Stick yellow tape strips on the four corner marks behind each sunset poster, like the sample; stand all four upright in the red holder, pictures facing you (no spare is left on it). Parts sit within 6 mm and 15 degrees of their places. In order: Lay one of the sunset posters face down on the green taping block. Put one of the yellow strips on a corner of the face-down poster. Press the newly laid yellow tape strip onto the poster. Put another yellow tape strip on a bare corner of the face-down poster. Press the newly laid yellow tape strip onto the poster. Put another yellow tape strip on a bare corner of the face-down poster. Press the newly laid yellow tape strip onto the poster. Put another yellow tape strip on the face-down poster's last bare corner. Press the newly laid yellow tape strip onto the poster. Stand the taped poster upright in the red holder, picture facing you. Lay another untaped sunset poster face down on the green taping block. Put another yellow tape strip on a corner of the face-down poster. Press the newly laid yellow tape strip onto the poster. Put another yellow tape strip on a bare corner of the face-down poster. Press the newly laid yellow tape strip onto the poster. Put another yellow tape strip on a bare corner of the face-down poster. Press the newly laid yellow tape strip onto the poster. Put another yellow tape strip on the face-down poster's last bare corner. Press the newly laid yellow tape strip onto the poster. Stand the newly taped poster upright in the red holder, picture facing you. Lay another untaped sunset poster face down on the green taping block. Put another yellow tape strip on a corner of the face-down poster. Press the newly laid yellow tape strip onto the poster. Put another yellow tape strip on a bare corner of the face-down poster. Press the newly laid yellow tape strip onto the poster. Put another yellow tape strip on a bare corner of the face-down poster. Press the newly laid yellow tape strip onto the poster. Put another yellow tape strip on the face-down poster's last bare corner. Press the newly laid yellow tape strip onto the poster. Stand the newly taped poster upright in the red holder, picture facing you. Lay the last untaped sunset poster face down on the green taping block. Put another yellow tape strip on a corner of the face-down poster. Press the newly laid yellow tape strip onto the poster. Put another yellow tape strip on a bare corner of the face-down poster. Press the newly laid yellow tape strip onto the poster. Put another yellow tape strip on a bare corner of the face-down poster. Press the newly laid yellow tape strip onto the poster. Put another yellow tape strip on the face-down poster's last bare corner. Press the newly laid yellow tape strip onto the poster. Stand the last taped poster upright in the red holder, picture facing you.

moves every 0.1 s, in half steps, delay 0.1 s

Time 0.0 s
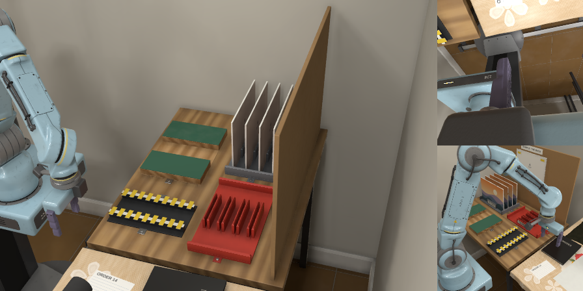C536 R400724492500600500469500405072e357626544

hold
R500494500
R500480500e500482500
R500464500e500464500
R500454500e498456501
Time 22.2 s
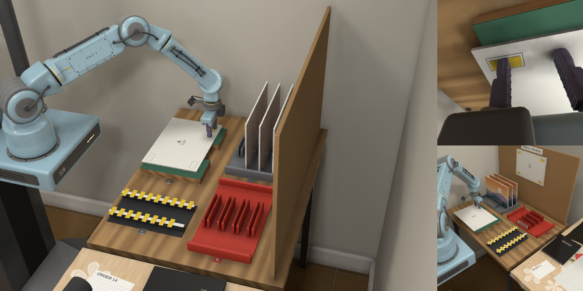C536 R480783661501600500468500405044e420678652

hold
R498496497e496496505
R497478488e491478501
R493472455e500464481
R491478421e508456460
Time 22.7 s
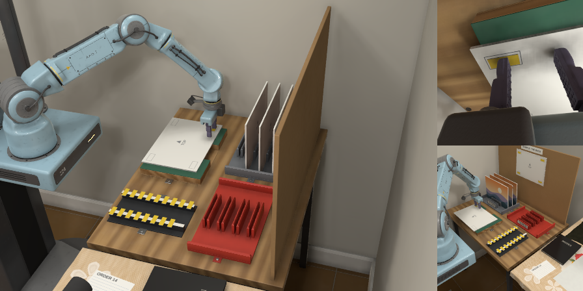C536 R480780659500600500468500405044e419674651

R486492402e515460448
R484498399e517466444
R484498399e518470442
R484500399e519474439
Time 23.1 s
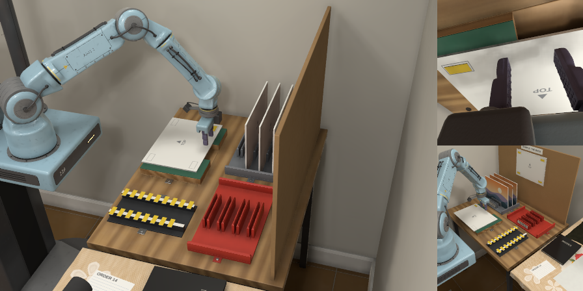C536 R476778635500600500468500405044e423666638

R484500399e517478437
R484500399
R483500397
R484500399500498500500
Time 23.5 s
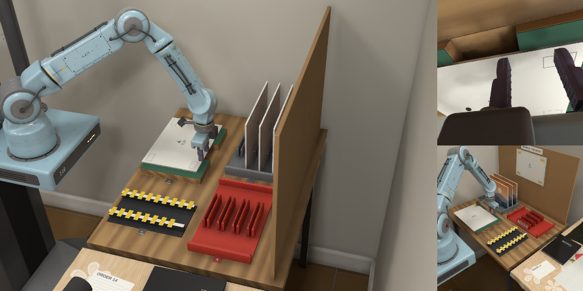C536 R473778615500600500468500405044e426661623

R484500399
R485500401
R485500401
R484500399
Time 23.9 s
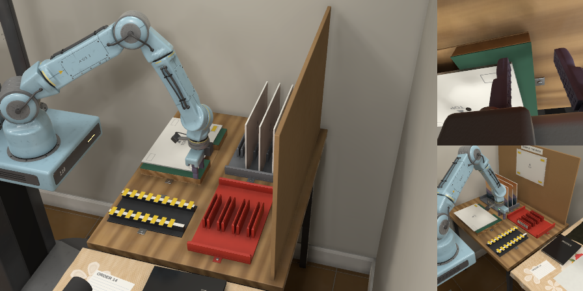C536 R469778590500600500469500405044e428658606

R484500402
R486500405
R487500423
R490500443
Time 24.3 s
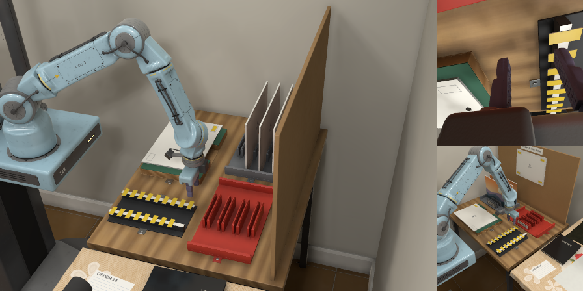C536 R466778572500600500469500405044e428658591

R496500472
R499500491
hold
hold
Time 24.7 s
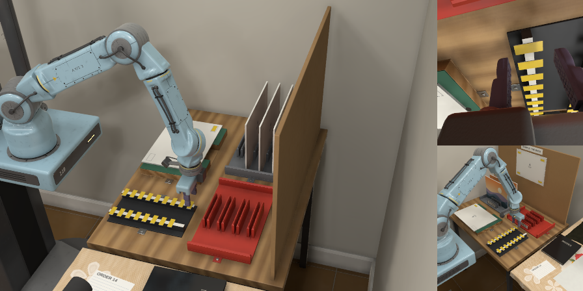C536 R465778566500600500469500405044e428658588

R497516499
R496532500
R496534498
R496524498
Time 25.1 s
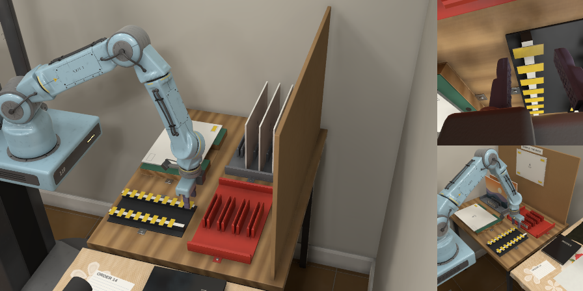C536 R465782566500600500469500405044e430661587

R497514499
R499504498
hold
hold
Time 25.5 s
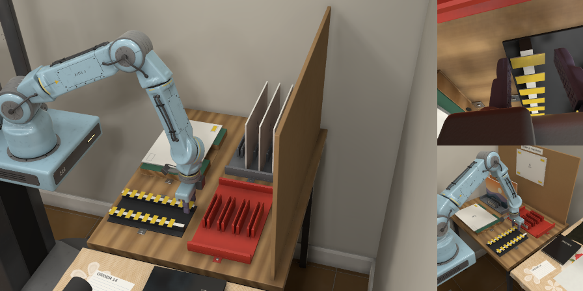C536 R464785566500600500469500405044e430662586

R500500500500500500487
hold
hold
hold
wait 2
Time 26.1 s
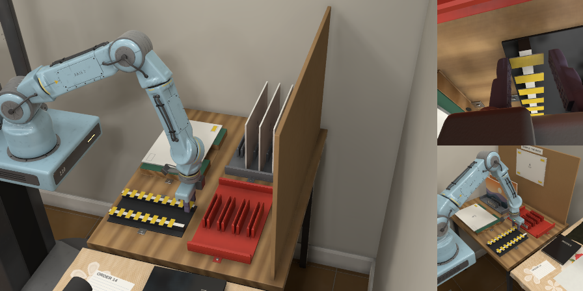C536 R464785566500600500469500405034e430662586

R501498502500500500496
R502480503
R501462509
R500460538e490470544
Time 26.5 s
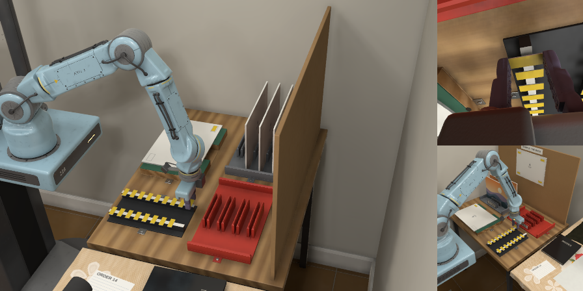C536 R465781567500600500469500405033e429659587

R499474571e491476565
R500486592
R500496594
R504498597
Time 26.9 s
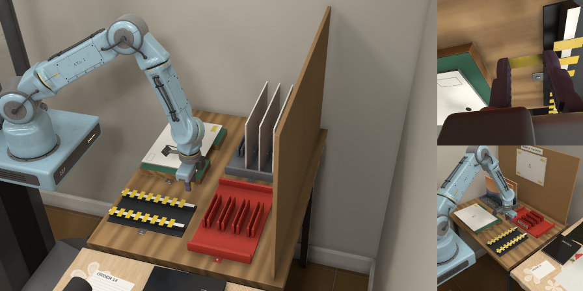C536 R464777584500600500469500405033e427655602

R503500599
R500500599
R500500592
R500500575
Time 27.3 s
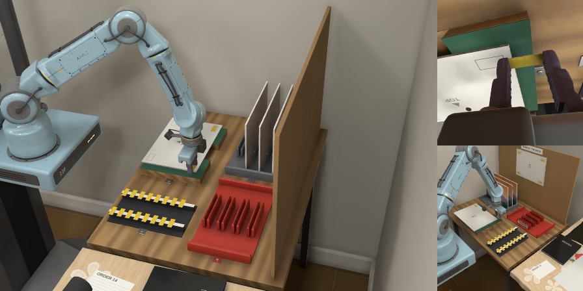C536 R465777606500600500469500405033e425656618

R501500554
R501500528
hold
hold
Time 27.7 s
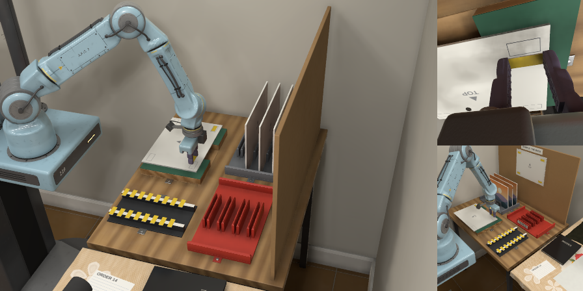C536 R465777613500600500469500405033e424656623

hold
R500512500
R498524501
R498526501500502500500
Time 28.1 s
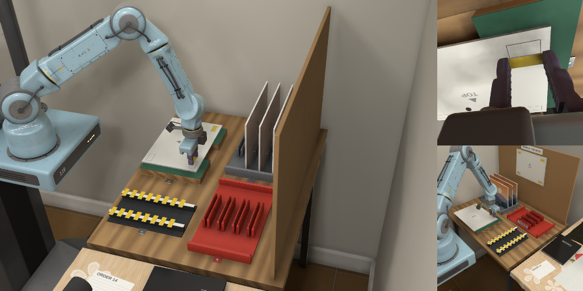C536 R465779613500600500469500405033e425658623

R498522501
R498514501
R500506500500500500510
R500502500500500500505
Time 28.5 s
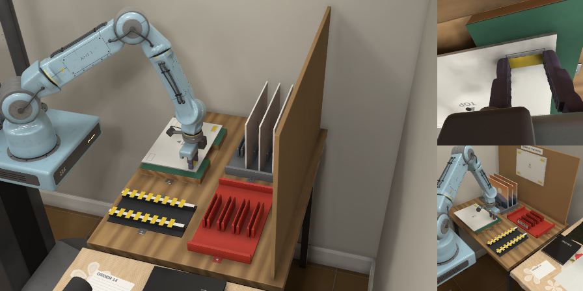C536 R465782613500600500468500405034e426660623

hold
hold
R500498500500500500506
R500494500
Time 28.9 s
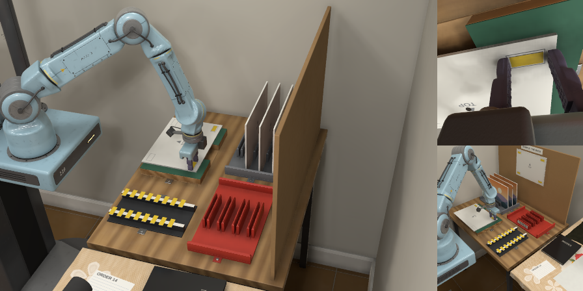C536 R465782613500600500468500405039e426660623

R499490498
R493492481
R489498464
R493504469
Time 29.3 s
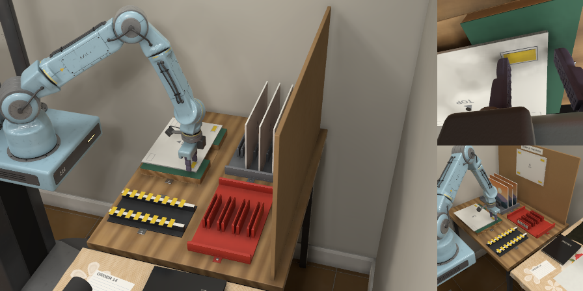C536 R463781609500600500468500405044e426658619

R498508489
R498516501
R500520500
R500518500
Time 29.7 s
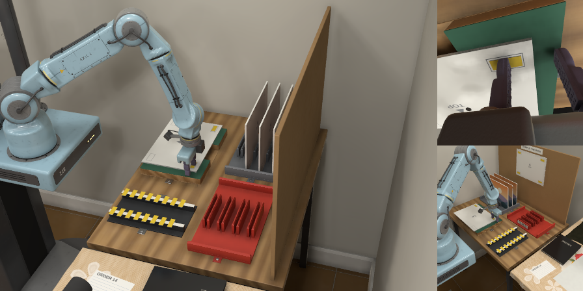C536 R463783608501600500469500405044e427659618

hold
hold
R496496498
R489476493
R459472476
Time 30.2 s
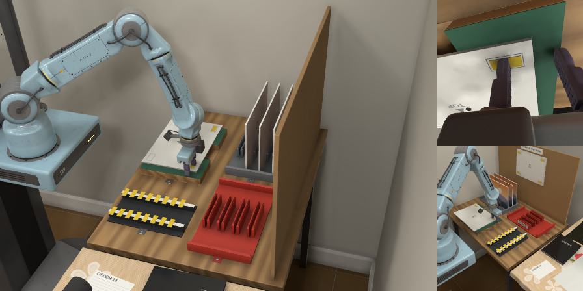C536 R463782608500600500469500405044e426657617

R430480456
R417492446
R412498446
R411500447
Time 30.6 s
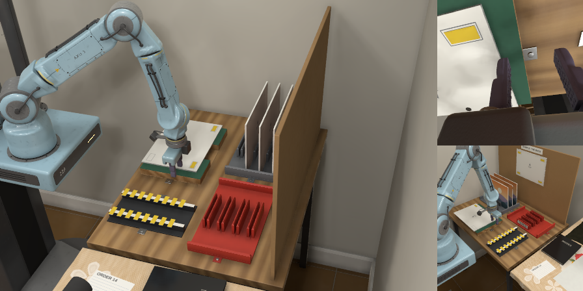C536 R447778598501600500468500405044e423649604

R410500446499498503500
R412500446
R416502449
R431500458
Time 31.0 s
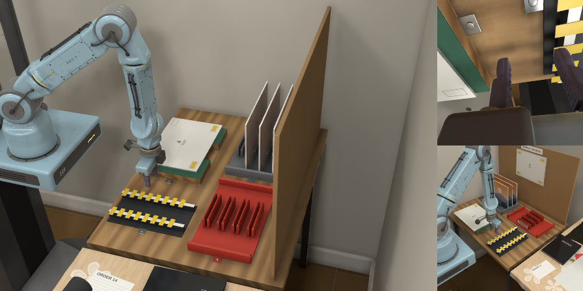C536 R428778587500600500469500405044e420646584

R451500471
R474500485500500500500
hold
R500500500
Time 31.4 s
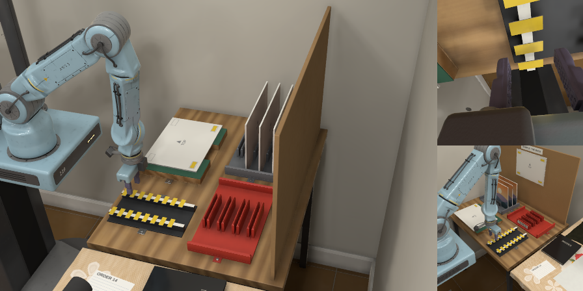C536 R419778581500600500470500405044e418645576

hold
R500504500
R497516499
R496530500
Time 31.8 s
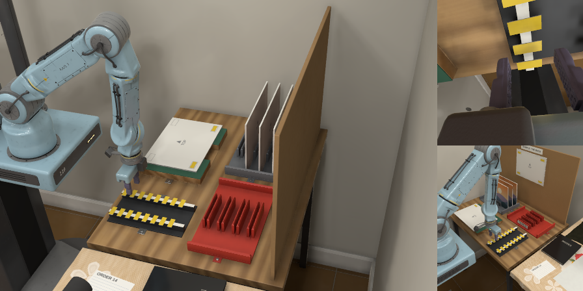C536 R419779581500600500470500405044e419647576

R494532499
R497526499
R499514498
R499506498
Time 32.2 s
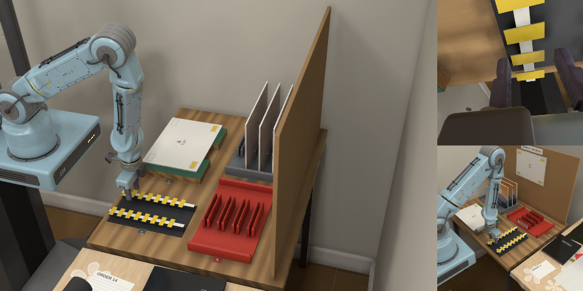C536 R418785581500600500469500405044e422653573

hold
hold
R500500500500500500487
hold
hold
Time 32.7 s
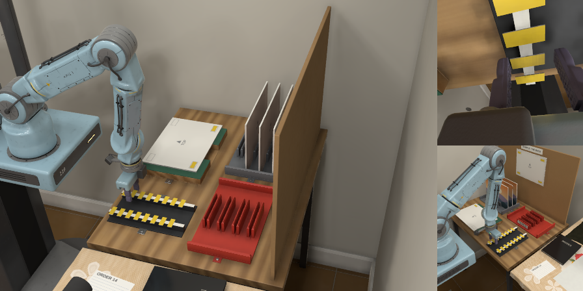C536 R418785581500600500470500405042e422653572

hold
R501496502500500500496
R501480502
R501464509
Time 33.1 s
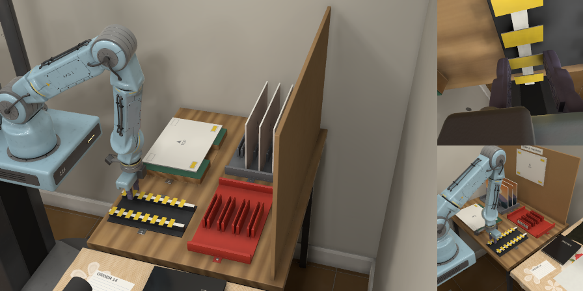C536 R418784581500600500469500405033e421651573

R506462536
R513472567
R518486585
R519494592
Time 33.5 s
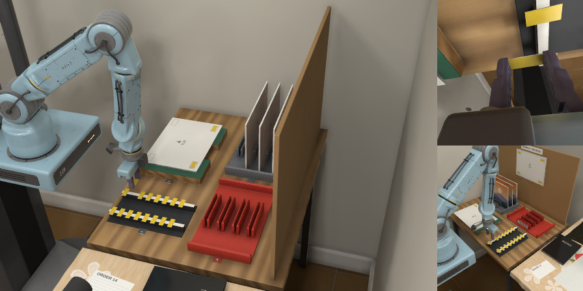C536 R420777591500600500469500405033e420645589

R520498593
R519500594
R519500594
R518500590
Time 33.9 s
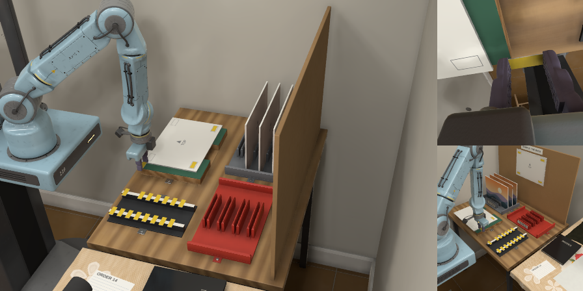C536 R424777612500600500469500405033e419644611

R514500571
R510500550
R506500525502500499500
hold
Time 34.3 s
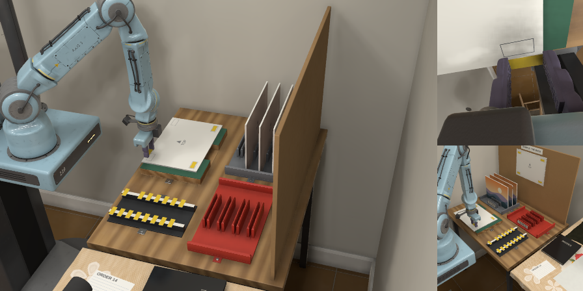C536 R427777626500600500469500405033e416645624

hold
hold
R500512500
R498522501
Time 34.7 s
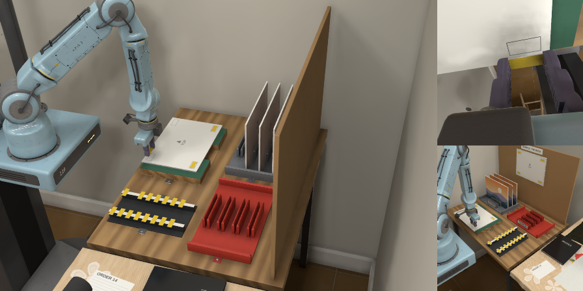C536 R427777626500600500469500405033e417646623

R500524500
R500522500
R500514500
R499506498500500500510
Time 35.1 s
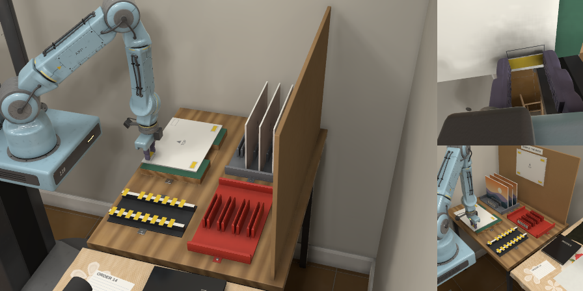C536 R427782626500600500470500405033e420650621

R500502500500500500505
R500500500
hold
R500498500500500500506
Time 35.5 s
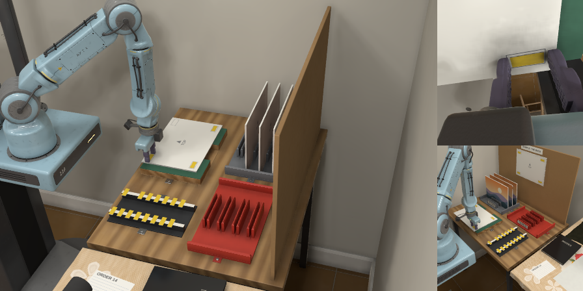C536 R427782626500600500469500405038e421650621

R501494502
R499490498
R492492479
R490498461
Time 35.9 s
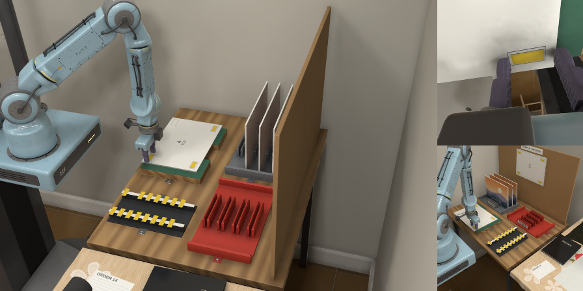C536 R426781625500600500470500405044e420649620

R495504473
R496510490
R500516500
R500520500e517520489
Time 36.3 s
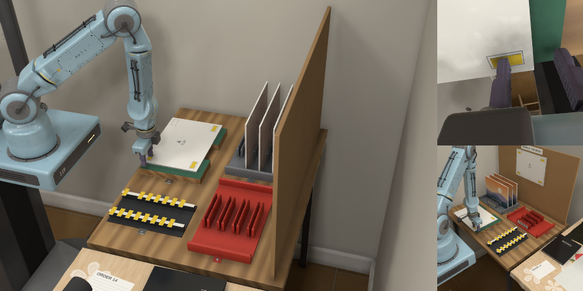C536 R425782620500600500470500405044e422650615

R500516500e514518489
R500516500e510516494
Re509516499
hold
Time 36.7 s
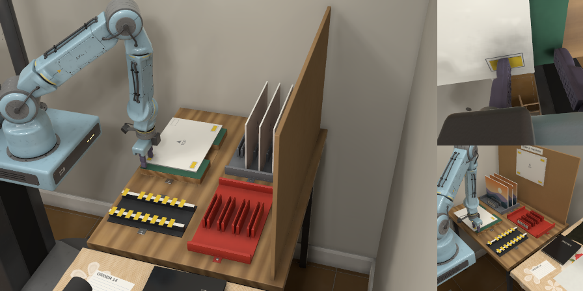C536 R425783620500600501469501405044e423650613

hold
R501496497
R497476488
R489472455
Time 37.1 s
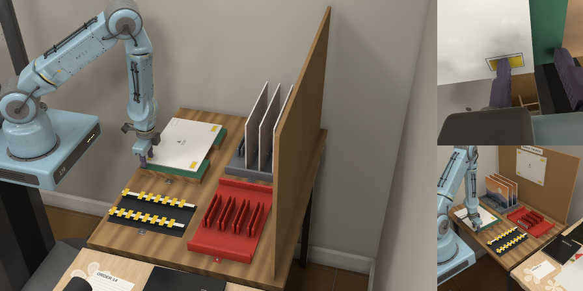C536 R425781620500600500470500405044e421648614

R482480422
R480492404
R479498402
R479500402
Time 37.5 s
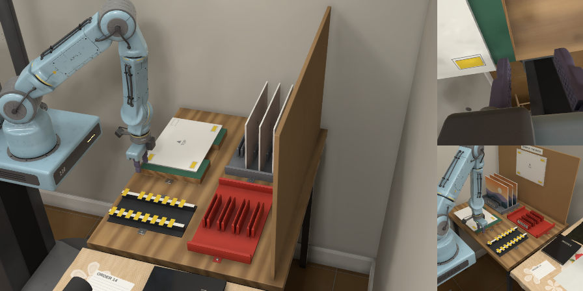C536 R421778603500600500469500405044e421646593

R479500398
R477500399
R478500401
R479500402
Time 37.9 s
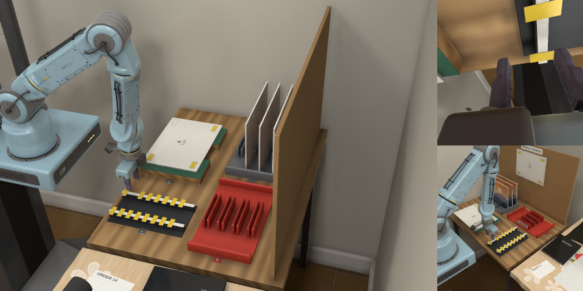C536 R416778581500600501470501405044e417645571

R480500407
R482500422
R487500445
R494500471498500501500
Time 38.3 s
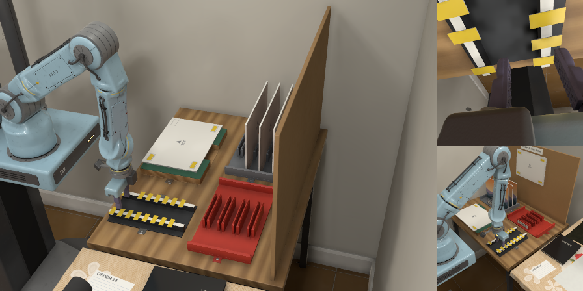C536 R412778562500600501470501405044e411645557

hold
hold
hold
R498518501
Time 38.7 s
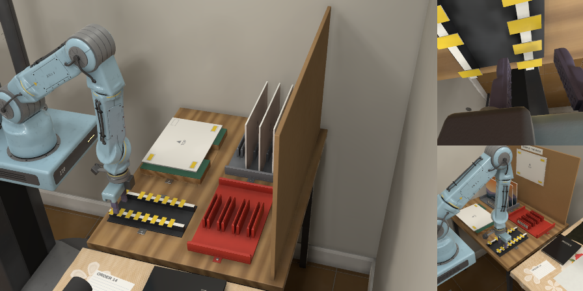C536 R412778560500600500469500405044e411645557

R496532500
R496534500e509534473
R497526499e506528475
R498514497e504516488
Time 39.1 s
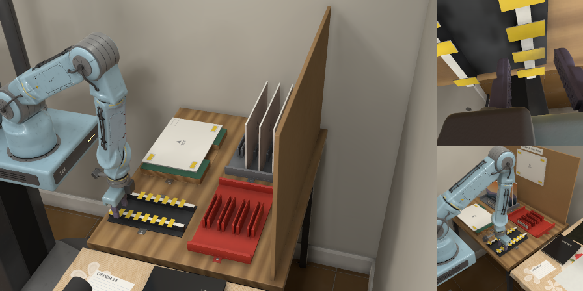C536 R411784560500600500469500405044e413652553

hold
hold
R499500498
R499500498500500500487
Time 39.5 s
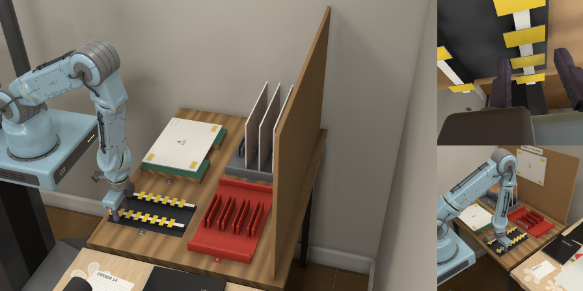C536 R411785560500600500470500405044e413653552

hold
hold
hold
R501500502500500500496
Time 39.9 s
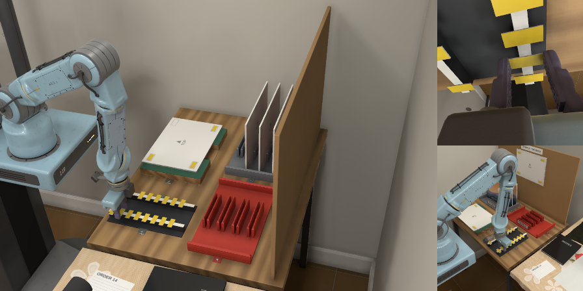C536 R411785559500600500470500405034e413653552

hold
R499488503
R500466504
R507458526
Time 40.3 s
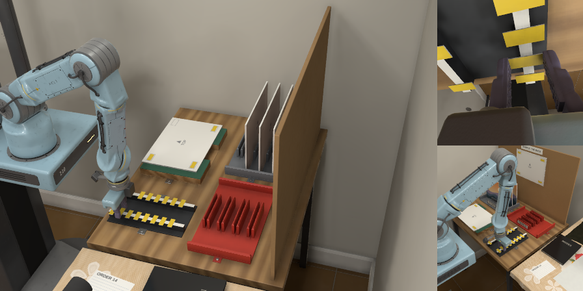C536 R411781560500600500469500405033e412649554

R519468564
R527484592
R528494602
R528498602
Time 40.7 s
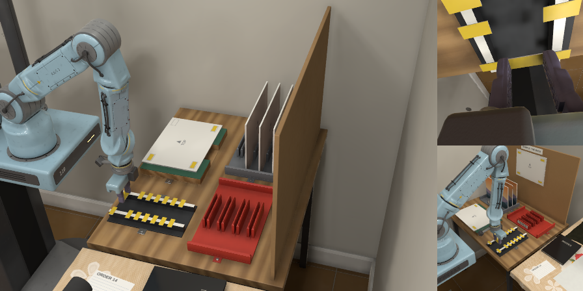C536 R415777575500600500470500405033e416644572

R528500602
R530500604
R530500604
R530500604
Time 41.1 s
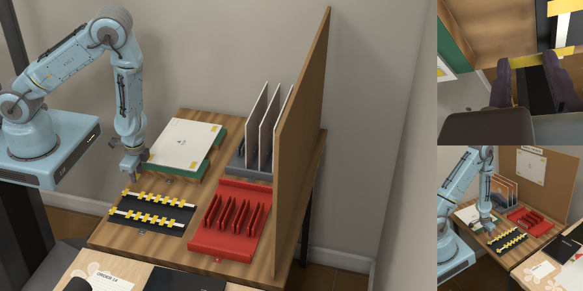C536 R421777597500600500470500405033e420644596

R530500604
R528500602
R530500604
R528500602
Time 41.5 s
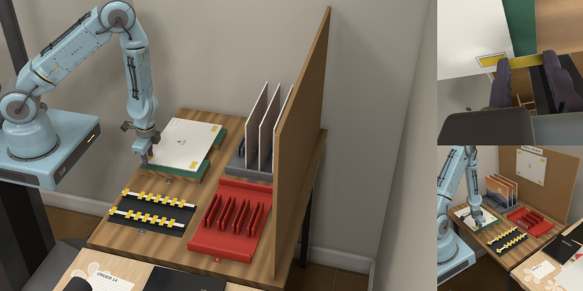C536 R428777620500600500470499405033e417645622

R530500604
R530498604502500499500
R530500604
R528500602e450528597
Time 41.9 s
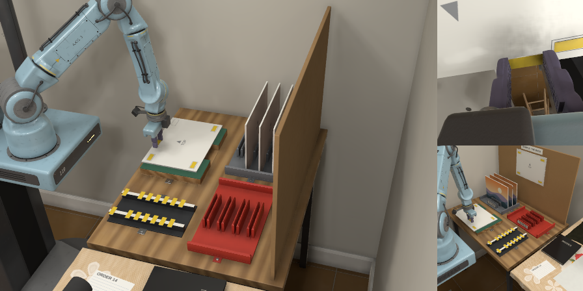C536 R434777643500600500469500405033e407649647

R528500605
R528500605
R529500600
R524500588
